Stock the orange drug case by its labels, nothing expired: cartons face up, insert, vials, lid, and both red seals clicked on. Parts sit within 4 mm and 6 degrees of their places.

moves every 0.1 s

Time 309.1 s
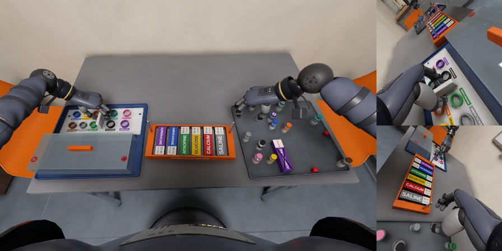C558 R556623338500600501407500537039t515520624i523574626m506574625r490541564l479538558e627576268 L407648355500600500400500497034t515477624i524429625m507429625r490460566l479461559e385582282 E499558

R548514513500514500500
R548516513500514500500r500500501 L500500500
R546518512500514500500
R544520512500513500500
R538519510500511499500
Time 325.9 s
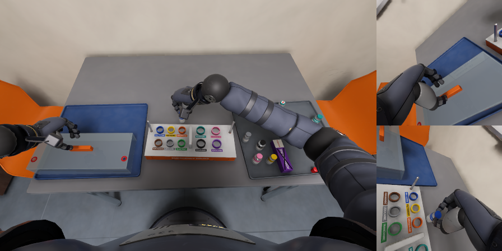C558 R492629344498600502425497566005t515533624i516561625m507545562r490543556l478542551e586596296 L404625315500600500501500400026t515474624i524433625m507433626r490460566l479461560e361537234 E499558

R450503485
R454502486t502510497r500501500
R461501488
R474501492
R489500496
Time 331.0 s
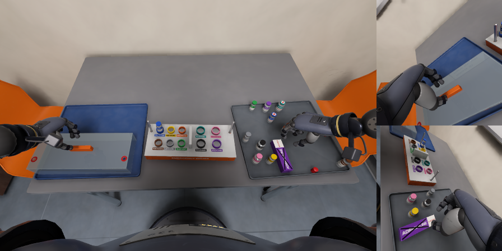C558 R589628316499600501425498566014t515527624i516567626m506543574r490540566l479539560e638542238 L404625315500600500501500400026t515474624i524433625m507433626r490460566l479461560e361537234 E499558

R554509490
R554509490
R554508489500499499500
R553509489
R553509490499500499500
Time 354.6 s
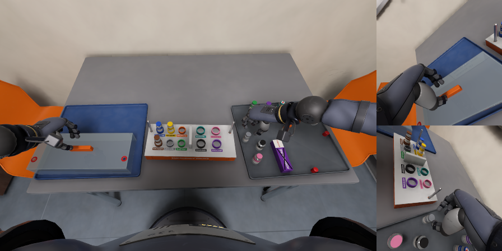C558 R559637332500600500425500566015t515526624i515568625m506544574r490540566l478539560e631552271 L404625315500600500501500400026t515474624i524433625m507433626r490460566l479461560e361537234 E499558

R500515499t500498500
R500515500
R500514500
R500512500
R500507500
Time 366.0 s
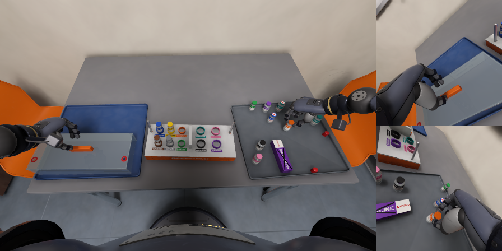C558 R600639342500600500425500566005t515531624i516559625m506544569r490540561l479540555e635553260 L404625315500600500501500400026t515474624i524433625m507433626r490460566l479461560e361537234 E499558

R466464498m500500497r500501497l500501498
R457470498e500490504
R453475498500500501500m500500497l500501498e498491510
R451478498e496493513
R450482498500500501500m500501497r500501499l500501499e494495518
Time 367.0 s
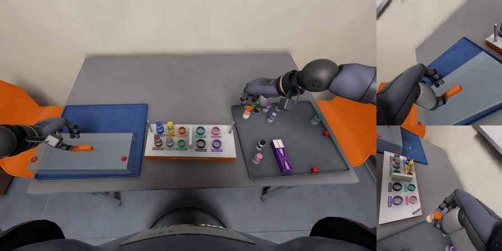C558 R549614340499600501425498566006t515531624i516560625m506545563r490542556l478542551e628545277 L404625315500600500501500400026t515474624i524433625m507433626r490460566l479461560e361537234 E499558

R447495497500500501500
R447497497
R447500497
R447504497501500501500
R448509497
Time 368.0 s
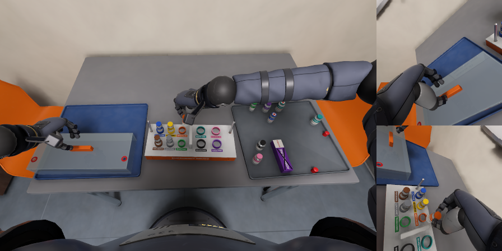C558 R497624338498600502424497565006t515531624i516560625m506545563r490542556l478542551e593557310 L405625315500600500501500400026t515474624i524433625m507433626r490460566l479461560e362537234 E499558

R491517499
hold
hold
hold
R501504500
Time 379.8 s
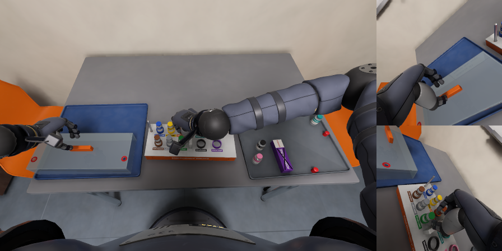C558 R497628324499600505437495578014t516527624i515567626m506543573r490540565l478539559e590561311 L405625315500600500501500400026t515474624i524433625m507433626r490460566l479461560e362537234 E499558

R540473508499500500500l500500501e541471483
R549480510e548476474
R552488511e548481468
R553493511e544484464
R553497511499500499500e541486462
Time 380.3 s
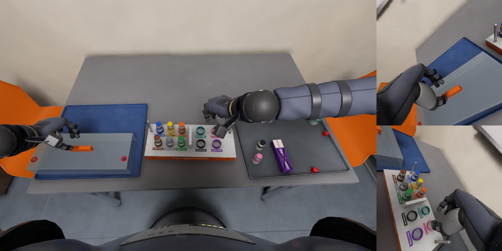C558 R523621329499600504437496578014t515526624i515567626m506543574r490540566l478539560e613549296 L404625315500600500501500400026t515474624i524433625m507433626r490460566l479461560e361537234 E499558

R553499511e535488461 Le500500500
R554501512e530490460
R554503512499500500500e526492461
R554505511e521493464
R553506511 Le500503499
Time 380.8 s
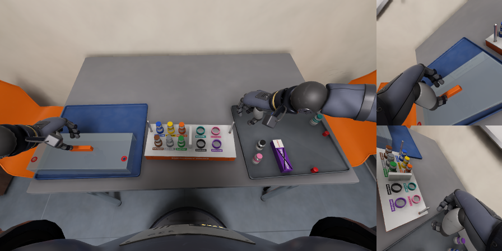C558 R552622335499600503438497578014t515526624i515567626m506543574r490540566l478539560e629544275 L404625315500600500501500400026t515474624i524433625m507433626r490460566l479461560e361537234 E499558

R553506512
R553507512e512505472
R553508511499500499500e509507476
R553509511
R553509511
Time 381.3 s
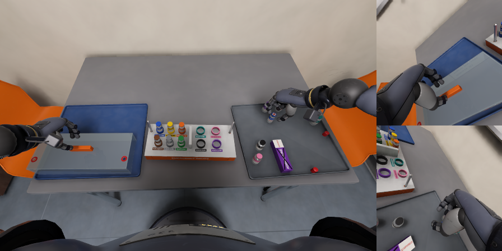C558 R581626341499600502438498578014t515526624i515567626m506543574r490540566l478539560e635546261 L404625315500600500501500400026t515474624i524433625m507433626r490460566l479461560e361538234 E499558

R552510511
R552510511
R552510511
R553510511499499499500
R552510511
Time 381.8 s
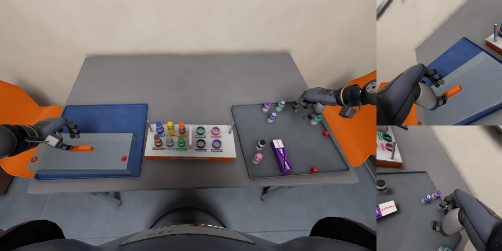C558 R607631347500600501438499578014t515526624i515567626m506543574r490540566l478539560e636549259 L404625315500600500501500400026t515474624i524433625m507433626r490460566l479461560e361538234 E499558

R551510511e496505513
R551510511500500500500e495507517
R548508511e493507517
R541506509
R528503506
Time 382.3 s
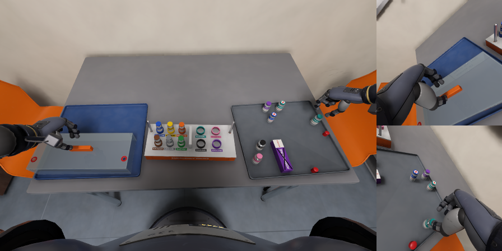C558 R635636352499600501437499578014t515526624i515567626m506543574r490540566l478539560e632553267 L404625315500600500501500400026t515474624i524433625m507433626r490460566l479461560e361537234 E499558

R513502502
hold
hold
R500505499499500499500t500498501i500502500
R500511499
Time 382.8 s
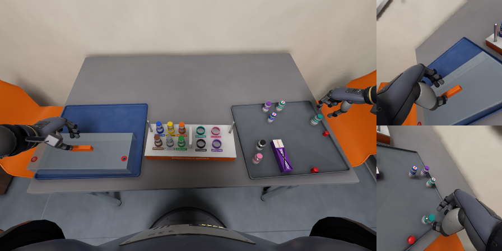C558 R636637352500600500437500578016t515525625i515568626m506543574r490540566l478539560e632554269 L404625315500600500501500400026t515474624i524433625m507433626r490460566l479461560e361538234 E499558

R500515499t500499500
R500515500e498514503
R500514500
R500512499
R500506500
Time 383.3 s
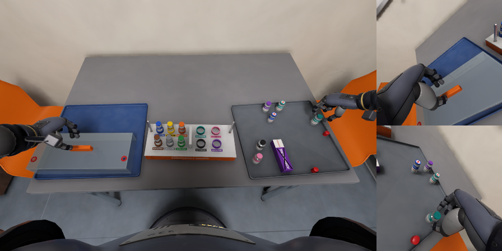C558 R636644352500600500437501578017t515525624i515569626m506543574r490540566l478539560e630559270 L404625315500600500501500400026t515474624i524433625m507433626r490460566l479461560e361537234 E499558

R500502500
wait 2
Rt500504500i500495500
Rt500505500i500494500
Rt500505500i500494500
Rt500504500i500493500
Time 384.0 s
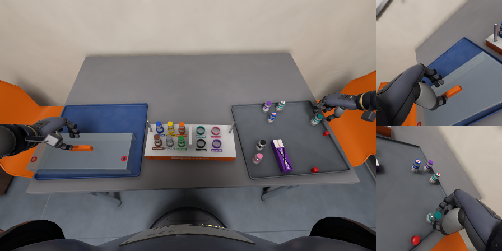C558 R636644352501600500437500578010t515529624i516564626m506543574r490540566l478539560e630559271 L404625315500600500501500400026t515474624i524433625m507433626r490460566l479461560e361537234 E499558

Rt500504500i500493500
Rt500499500i500497499
Rt500504499i501495498m500500499r500500499l501500499
Rt501509497i502491496m500500497r500500497l501500497
R500499500t501513496i502490496
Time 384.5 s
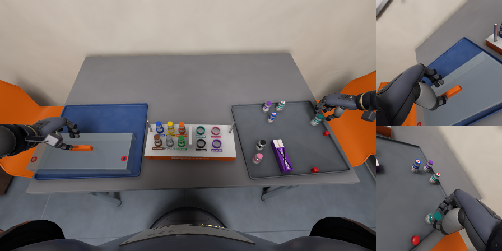C558 R636644352501600500437500578007t515529624i516560625m506544573r490540565l479539559e630559271 L404625315500600500501500400026t515474624i524433625m507433626r490460566l479461560e361537234 E499558

R500490500m500500497r500500497l501500497
R497480500i501490497m500500497r500500497l501500497
R481474501m500500497
R463473503m500500497r500500497l500500498
R452477504500500501500i502489497m500500497r500501497l500500498
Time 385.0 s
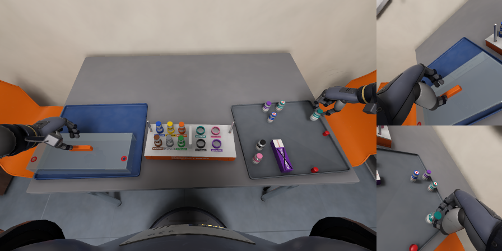C558 R628635353501600500437501578006t515531624i516560625m506544569r490540561l479539555e633554266 L404624315500600500501500400026t515474624i524433625m507433626r490460566l479461560e361537234 E499558

R448482504
R446487503m500500497r500501497l500501498
R445489503501500501500
R444492502m500500497r500501498e498492507
R443494500e495492514
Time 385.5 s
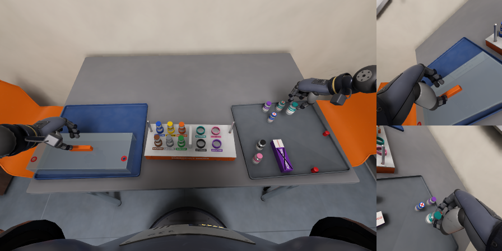C558 R599628355500600501437499578006t515531624i516560626m506544565r490541557l479540552e633550266 L404625315500600500501500400026t515474624i524433625m507433626r490460566l479461560e361537234 E499558

R443495499m500501498r499501499l500501499e494492516
R444496497500500501500
R445497494
R445498493
R445500491501500501500
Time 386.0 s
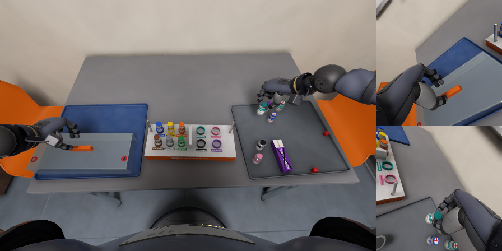C558 R569626353499600501437499578006t515531624i516560626m506545563r490542556l478541551e629547276 L404625315500600500501500400026t515474624i524433625m507433626r490460566l479461560e361538234 E499558

R445500490e486499523
R445501488e484502525 Le500500500
R445501486e482507525
R446502484
R447503484501501501500
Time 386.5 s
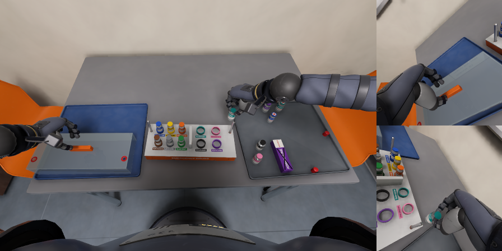C558 R542626347499600502437498577006t515531624i516560626m506545563r490542556l478541551e620549289 L404625315500600500501500400026t515474624i524433625m507433626r490460566l479461560e361538234 E499558

R447504483
R449504483e473514526
R455505485
R465505488
R480503492
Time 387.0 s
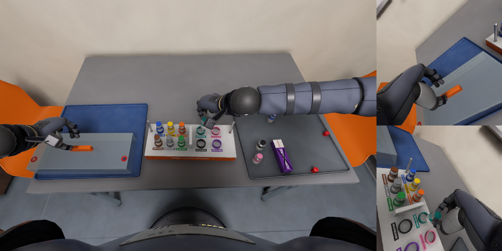C558 R516629338498600503437497578006t515531624i516560626m506545563r490542556l478541551e606558301 L405625315500600500501500400026t515474624i524433625m507433626r490460566l479461560e362538234 E499558

hold
hold
hold
Rt502510497r500501500l500501500
hold
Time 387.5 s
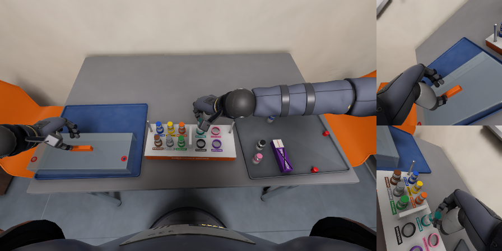C558 R512629337498600503437496578006t515531624i516560626m506545563r490542556l478541551e605559302 L404625315500600500501500400026t515474624i524433625m507433626r490460566l479461560e361538234 E499558

R500503500501500500500
R501507499502500500500
R501510499502500500500
R501510500
R500510500
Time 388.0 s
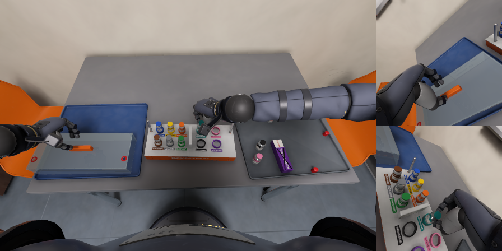C558 R513632337498600505437495578006t516531624i516560626m506545563r490543556l478542551e605562301 L404625315500600500501500400026t515474624i524433625m507433626r490460566l479461560e361537234 E499558

R500509500
R500506500
R500503500
hold
hold
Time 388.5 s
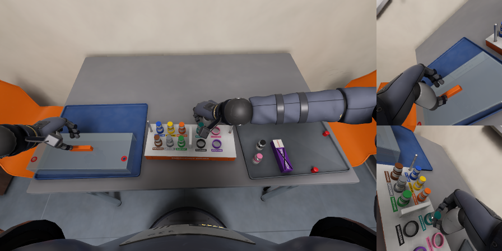C558 R513636337498600505437495578006t516531624i516560626m506545563r490543556l478542551e605564301 L404625315500600500501500400026t515474624i524433625m507433626r490460566l479461560e361537234 E499558

hold
Rt500505499i500494498
Rt499500500i500499500
Rt500499500i500502500
Rt500498500i500503500
Rt500496500i500504500
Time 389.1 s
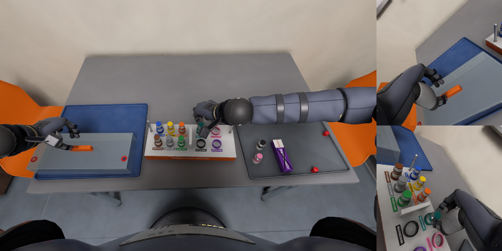C558 R512636337498600505437495578009t516529624i516562626m506545563r490543556l478542551e605564301 L404625315500600500501500400026t515474624i524433625m507433626r490460566l479461560e361537234 E499558

hold
Ri500504500m500500502r500499501l500499501
Rt500501500m500500504r500500503l500500503
Rt499500500m500500506r500499504l500499504
Ri499501500m500499504r500497504l501498506
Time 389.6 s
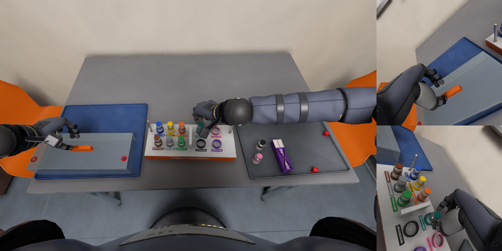C558 R512636337498600505437495578014t516527624i516567626m506545567r490542559l477541554e605564301 L404625315500600500501500400026t515474624i524433625m507433626r490460566l479461560e361538234 E499558

R500494500m500500503r500498505
R500483500m500500502r500499505l501500502
R510474498500499500500m500500502l501500502e510480496
R525471494500498500500m500500502e525472485
R540474490499497500500m500500502r500500501
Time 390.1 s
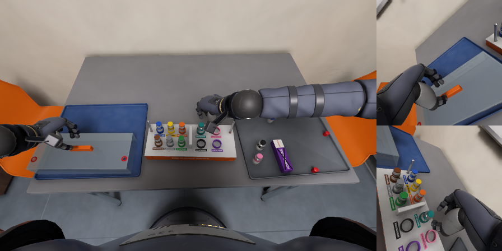C558 R518626336498600505436495577015t515526624i515568626m506544570r490540565l479540559e610556298 L405625314500600500501500400026t515474624i524433625m507433626r490460566l479461560e362537234 E499558

R549482488498496499500m500500502r500500501l500499501
R552491488498495499500m500500502
R552499488499495499500m500500502
R552506488499495499500
R551511488498495499500m500500502
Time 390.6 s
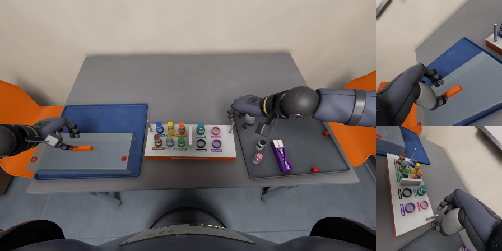C558 R545622329499600503430497571014t515526624i515568626m507544573r490540566l478539560e629548275 L404625315500600500501500400026t515474624i524433625m507433626r490460566l479461560e361537234 E499558

R550516489498496499500
R548522489499496499500e514498466
R542525490499496499500e509501473
R533524493499497499500e505506481
R521519495499498499500
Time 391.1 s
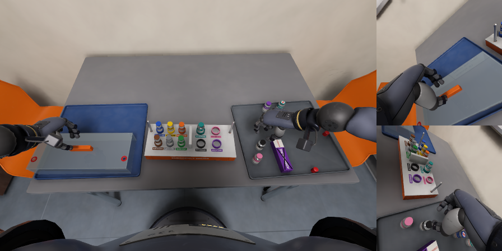C558 R568634324500600500425499567014t515526624i515568626m507544575r490540566l478539560e636549258 L404625315500600500501500400026t515474624i524433625m507433626r490460566l479461560e361537234 E499558

R510509498
hold
hold
hold
R500505500t500498501i500501500
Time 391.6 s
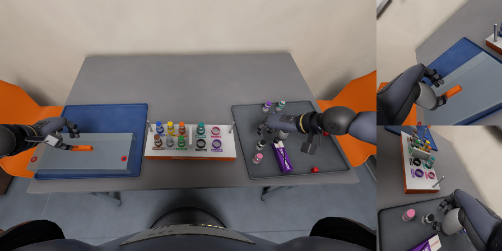C558 R571636323500600500425500566015t515526624i515568626m507544575r490540566l478539560e636549257 L404625315500600500501500400026t515474624i524433625m507433626r490460566l479461560e361537234 E499558

R500510499
R500514499t500498500
R500515500
R500515499
R500512500
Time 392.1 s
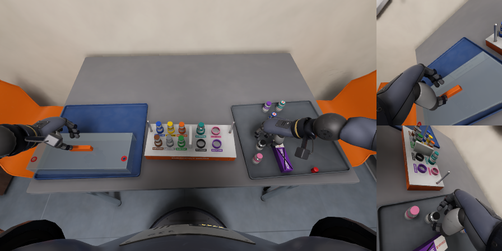C558 R571644323500600500425500566017t515524624i515569626m507544575r490540566l478539560e635551260 L404625315500600500501500400026t515474624i524433625m507433626r490460566l479461560e361537234 E499558

R500506500
hold
hold
Rt500504500i500494499
R500500500t500505500
Ri500494500
